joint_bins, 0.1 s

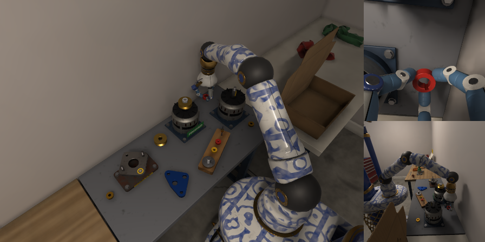R joints 25 50 -3 66 2 63 2, 585 -266 64, 0 -1 -100, 87 -49 0, 26, tips 0 -21 146, 18 10 146, -18 11 146. Torso joints 497. Base. Camera 106 391 836, 45 -46 -77, -73 -69 -2

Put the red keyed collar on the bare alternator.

122 115 119 135 133 134 163 21 128 128 128 128 128 128 128 128 128 128 128 128 128
